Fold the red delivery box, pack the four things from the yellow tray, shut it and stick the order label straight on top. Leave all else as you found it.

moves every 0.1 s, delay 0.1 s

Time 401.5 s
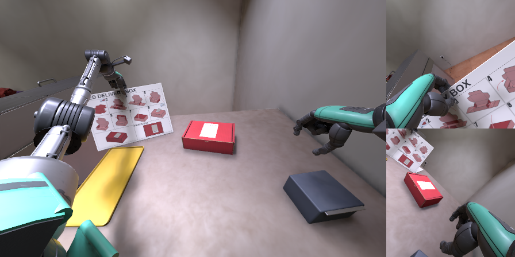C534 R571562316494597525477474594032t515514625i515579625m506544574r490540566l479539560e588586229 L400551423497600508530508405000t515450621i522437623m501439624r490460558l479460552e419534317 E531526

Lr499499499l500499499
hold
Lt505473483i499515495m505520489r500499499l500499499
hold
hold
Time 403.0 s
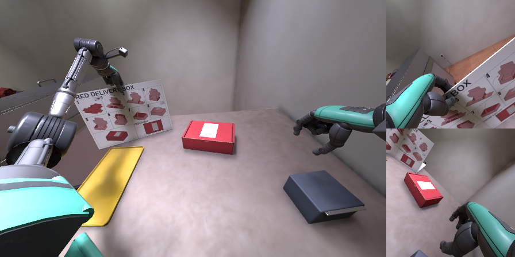C534 R571562316494597525477474594032t515514625i515579625m506544574r490540566l479539560e588586229 L405542407498600505530506405000t517451621i524439623m510441624r490457556l478459551e406539309 E531526

L503480487
L502487494
hold
hold
hold
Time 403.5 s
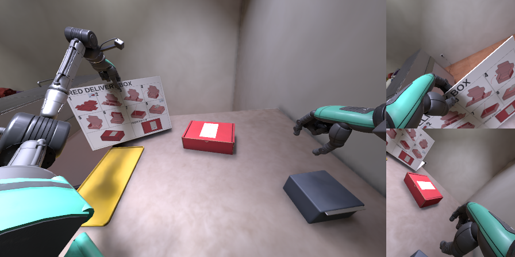C534 R571562316494597525477474594032t515514625i515579625m506544574r490540566l479539560e588586229 L406537404498600505530505405000t517451621i523438623m510441624r490457556l478459551e405538309 E531526

R500497499 L500496499
R500490498e505488496 L500489498e502493500
R500481498501500500500e508476491 L499480498501500500500e504486500
R500473498e508467490 L499472498e507480501
R499471498e506466493 L499470497i498512496m495519489e511478504
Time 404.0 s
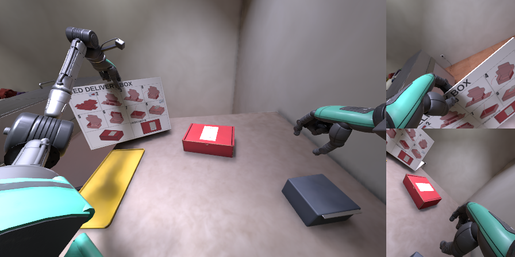C533 R572561318494596526477474594032t515514625i515579625m506544574r490540566l479539560e591584229 L407536406499600506530506405000t517451621i523438623m510441624r490457556l478459551e409539312 E531526

R500475499e504469493 L500474499500500500500e510479503
R501478500e502471493 L501478501e508479501
R501480500e502472493 L501480501t503471483i498515495m497520488e507479500
R500480500e501473493 L501479500e506479500
R500482500e501474492 L500480500e507480500
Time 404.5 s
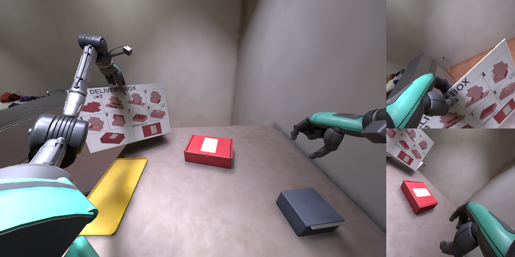C531 R576562323494596526477474594032t515514625i515579625m506544574r490540566l479539560e596582230 L411537411499600506530506405000t517451622i523438624m507441624r490457556l478459551e416541317 E531526

R500486500e501475491 L501485500e506482500
R501493500499500500500e502482492 L501492500e506490500
Re502493495 L501499500499500501500
R501502500
hold
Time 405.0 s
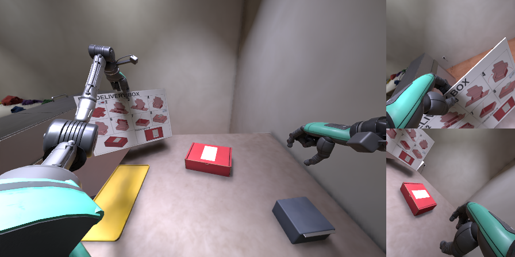C529 R577567325494597525477475594032t515514625i515579625m506544574r490540566l479539560e598581229 L413542414498600505530505405000t517451622i523438624m507441624r490457556l478459551e420545320 E531526

L500496500
L500496499
L512496494501502500500
L529496487501504500500
L541496483500506500500
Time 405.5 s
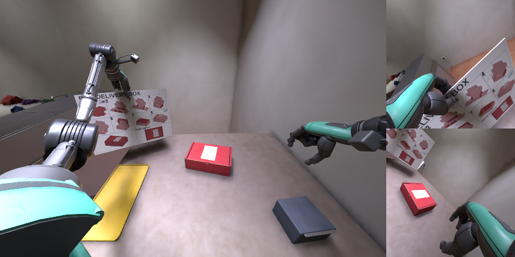C530 R577566325494597525477475594032t515514625i515579625m506544574r490540566l479539560e598581229 L418541412498600506527506404000t517451622i523438624m507441624r490457556l478459551e419547320 E531526

L545496482499506500500
L545497482500506500500
L544497483500506499500
L544497483500506499500t502472483i499516494
L544497483499506500500
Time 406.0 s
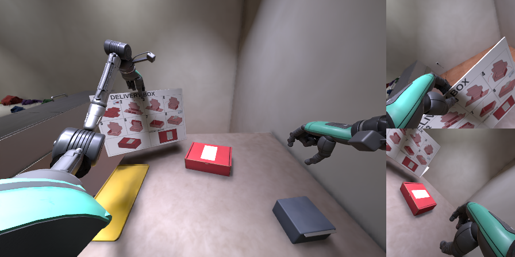C530 R577566325494597525477475594032t515514625i515579625m506544574r490540566l479539560e598581229 L440540403499600506517506402000t517451622i523438624m507441624r490457556l478459551e422553320 E531526

L544498483499506500500
L544498483500506500500
L544498483500507500500
L544498484500507500500
L544498484500506499500
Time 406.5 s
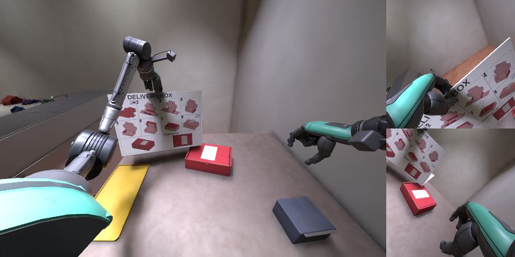C530 R577566325494597525477475594032t515514625i515579625m506544574r490540566l479539560e598581229 L463540395499600506506506400000t517451622i524439624m507441624r490457556l478459551e430556322 E531526

L544499484499506500500e517501505
L543498484499506500500
L543498483500506500500
L544498483500506499500
L544498483500506500500
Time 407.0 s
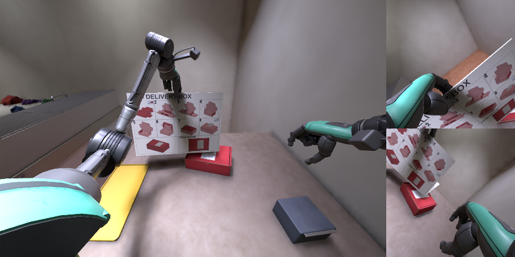C530 R577566325494597525477475594032t515514625i515579625m506544574r490540566l479539560e598581229 L485540387500600506495506400000t517451622i524439624m507441624r490457556l478459551e440556325 E531526

L544498484500506500500
L544499484500506500500
L543499484500506500500
L542498484500506500500
L531498488
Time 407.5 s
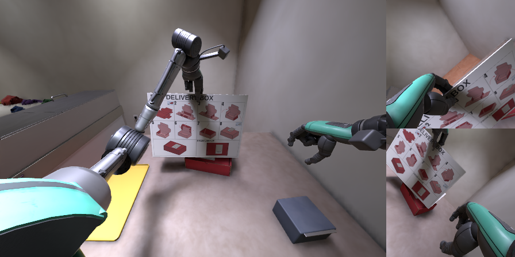C530 R577566325494597525477475594032t515514625i515579625m506544574r490540566l479539560e598581229 L506539379500600506486506401000t516451622i524439624m507441624r490457556l478459551e450556326 E531526

L514498494500502499500
L502499499
hold
hold
hold
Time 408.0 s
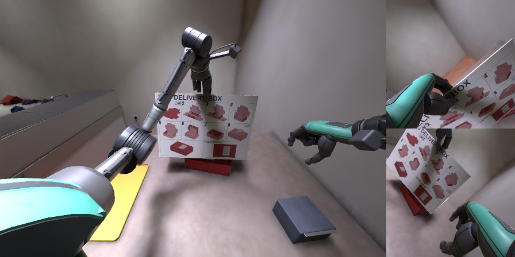C530 R577566325494597525477475594032t515514625i515579625m506544574r490540566l479539560e598581229 L511539377501600505483506402000t516451622i524439624m507441624r490457556l478459551e455556326 E531526

B499499500
B494496502
B486490506
B477484510
R499497494501500500500 B469478513
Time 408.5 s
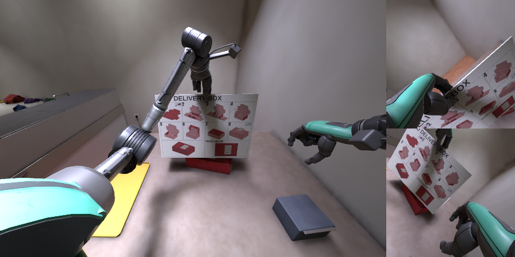C530 R577566325494597524477475594032t515514625i515579625m506544574r490540566l479539560e598581228 L511540377501600505483505402000t516452622i524439624m507441624r490457556l478459551e455556324 E531526

B462473516
B458469518
Lt501472483m498519489 B455466520
B453465520
B453466520
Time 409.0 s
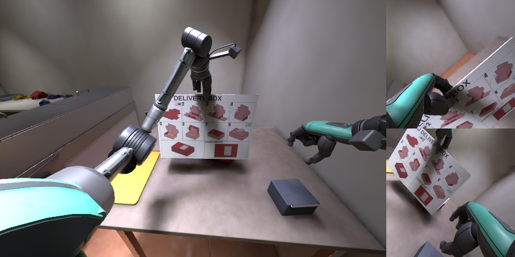C530 R577566325494597525477474594032t515514625i515579625m506544574r490540566l479539560e598581229 L511539377501600505483505402000t516452622i524439624m508441624r490457556l478459551e455556326 E531526

B456468519
B460471518
B465475516
B472480512
B480486508
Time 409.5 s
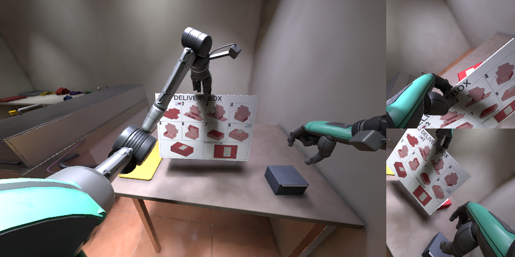C529 R577566325494597525477474594032t515514625i515579625m506544574r490540566l479539560e598581230 L511539377501600506483506402000t516452622i524439624m508441624r490457556l478459551e455556327 E531526

B489492505
hold
hold
hold
hold
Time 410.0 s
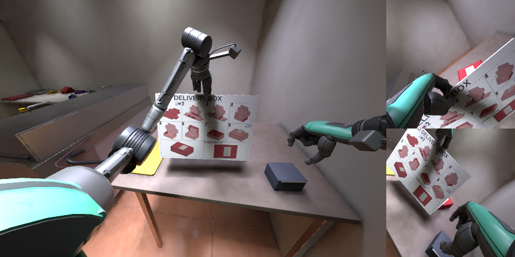C530 R577566325494597525477475594032t515514625i515579625m506544574r490540566l479539560e598581228 L511540377501600505483505402000t516452622i524439624m508441624r490457556l478459551e455556325 E531526

hold
hold
hold
hold
R500500501
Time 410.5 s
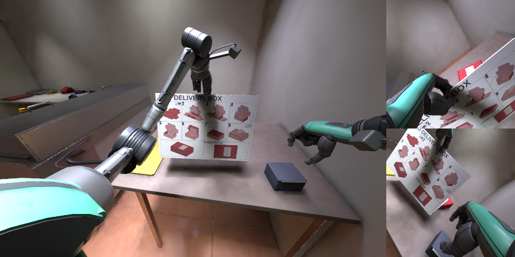C530 R577566325494597525477474594032t515514625i515579625m506544574r490540566l479539560e598581229 L511539377501600505483506402000t516452622i524439624m508441624r490457556l478459551e455556326 E531526

hold
L500501499
L499512498500503499500
L498526498500506498500
L497534498500507498500
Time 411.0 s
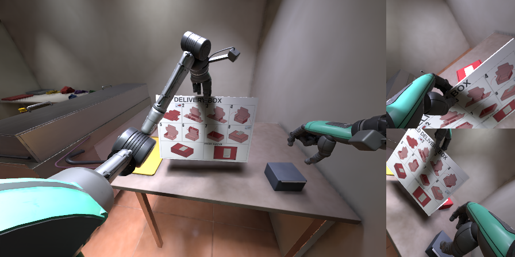C530 R577566325494597525477474594032t515514625i515579625m506544574r490540566l479539560e597581229 L511545377503600505479506402000t516452622i524439624m508441624r490457556l478459551e453560325 E531526

L497535499500506498500
L499533498500505498500t501473484i497515493m497520488
L499530499500504499500
L499527499
L500524499
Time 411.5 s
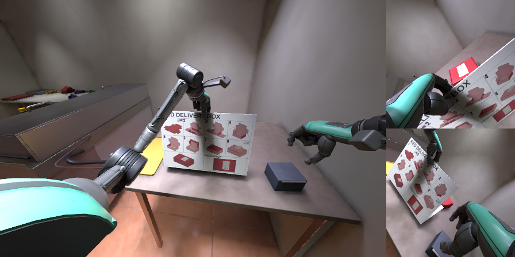C530 R577566325494597525477474594032t515514625i515579625m506544574r490540566l479539560e598581229 L511562377506600505471506404000t516452622i523439624m507441624r490457556l478459551e445572320 E531526

L500520500
L500515503
L501510510499500500500
L503508518498500500500
L505507523498500500500
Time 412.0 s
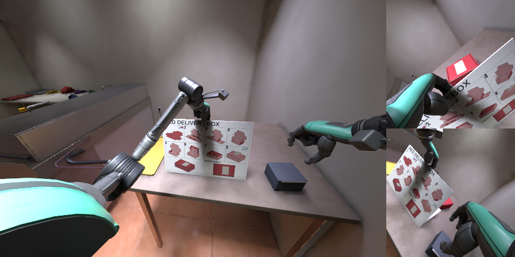C530 R577566325494597525477474594032t515514625i515579625m506544574r490540566l479539560e598581229 L511570379506600503471505404000t516452622i523439624m507441624r490457556l478459551e444575318 E531526

L505507524498500500500
L504508523
L504508521499500500500
L504509519499500500500
L504509517498500501500
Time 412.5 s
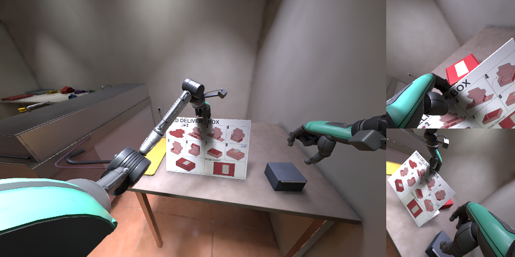C530 R577566325494597525477474594032t515514625i515579625m506544574r490540566l479539560e598581229 L513573392506600500471501404000t516451622i523438624m506441624r490457556l478459551e450571321 E531526

L503510516
L503509515499500500500
L502506510t501474485
L501503503500500500500
L500501500
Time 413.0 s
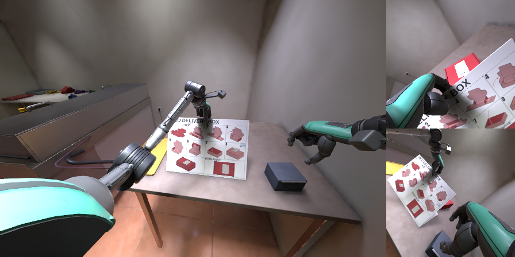C530 R577566325494597525477474594032t515514625i515579625m506544574r490540566l479539560e598581229 L515577398505600497471499404000t516451622i523438624m506441625r490457556l478459551e453569322 E531526

hold
hold
L500501501501499501500t501481490i499513495m499516491
L501501502501497501500t500493497i500504498m499506497
L501500503501497501500t500501500i500499500m499500500
L501499503501497501500t499501500i499499500m499499500
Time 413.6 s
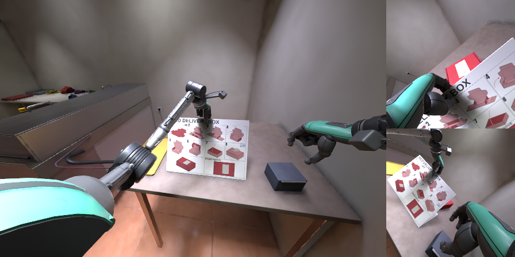C530 R577566325494597525477474594032t515514625i515579625m506544574r490540566l479539560e598581229 L515577399504600498474499404000t516452622i524437624m507440625r490457556l478459551e454568322 E531526

L501499504501497501500t500502500i499499500m500499499
L501499504501497502500t500502500i500498500m500498499
L501499504501497502500t500508500i500494500m500495499r500501501l500501501
L501499504501497501500t499522501i501487501m500489500r500502504l501502503
L501498503501497501500t499532501i500482502m500485501r500501503l501502505
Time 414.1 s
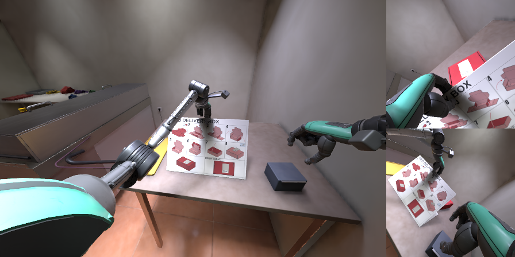C530 R577566325494597525477474594032t515514625i515579625m506544574r490540566l479539560e598581229 L515576401501600499479499402010t516458622i523432624m507435624r490458557l478459551e456567323 E531526

L500496503502497501500t500528501i500480501m500483501r500501507
L500493502503498500500t500521500i500481500m500483500
L500490502503499500500t500512501i500487500m500487500r500501505l500500502
L500486502504499500500i500494500m500494500r500500502l500500502
L500484501505500499500i500500499r500500502
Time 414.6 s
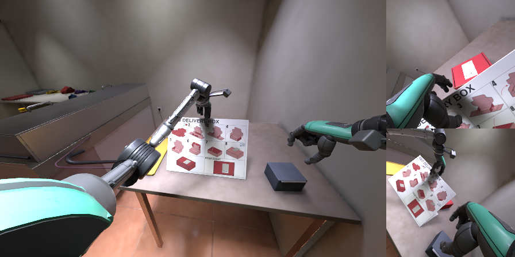C530 R577566325494597525477474594032t515514625i515579625m506544574r490540566l479539560e598581229 L515573402500600503482503402071t515494624i524404626m507411625r490460565l478461557e457565323 E531526

L500479497507500498500t500501500i500503500l500500502
L498475492509501498500i500504500
L494478480509503499500i500504500
L489487467507505499500i500504500l501500501e471515494
L485497456505507499500e463519490
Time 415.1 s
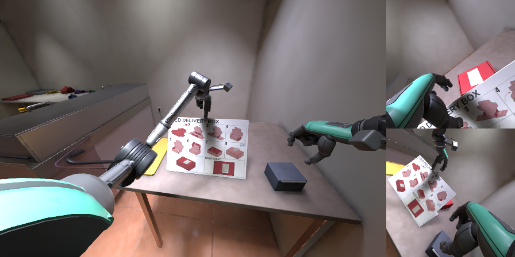C530 R577566325494597525477474594032t515514625i515579625m506544574r490540566l479539560e598581229 L515564399503599516481516403071t515496624i523408625m507411625r490460566l478461559e453567323 E531526

L482503449503509499500
L481506448502510499500
L481508450502510500500
L482511455501509500500
L482513461500509500500
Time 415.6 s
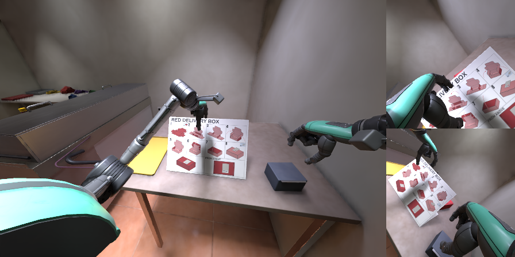C530 R577566325494597525477474594032t515514625i515579625m506544574r490540566l479539560e598581229 L505565373508597523466524409070t515496624i523411625m507411625r490460566l479461560e430578313 E531526

L482516467500509500500
L481518472499510500500
L481520474499510501500
L483518477499508501500
L489512485500505500500
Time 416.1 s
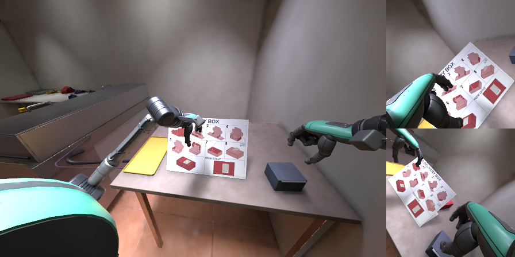C530 R577566325494597525477474594032t515514625i515579625m506544574r490540566l479539560e598581229 L496574357512597522451525416070t515496624i523411625m507411625r490460566l479461560e413583299 E531526

hold
hold
hold
hold
hold
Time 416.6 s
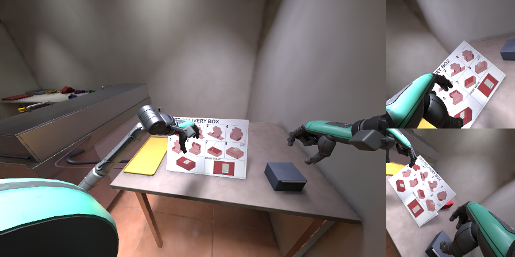C530 R577566325494597525477474594032t515514625i515579625m506544574r490540566l479539560e598581229 L494576355513597521449525418070t515496624i523411625m507411625r490460566l479461560e411584297 E531526

hold
hold
hold
hold
hold
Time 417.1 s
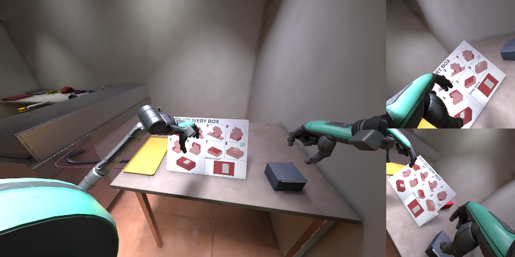C530 R577566325494597525477474594032t515514625i515579625m506544574r490540566l479539560e598581229 L494576355513597521449525418070t515496624i523411625m507411625r490460566l479461560e411584297 E531526

hold
hold
hold
hold
hold
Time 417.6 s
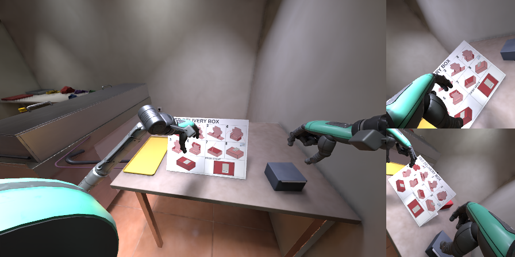C530 R577566325494597525477474594032t515514625i515579625m506544574r490540566l479539560e598581229 L494576355513597521449525418070t515496624i523411625m507411625r490460566l479461560e411584297 E531526

done
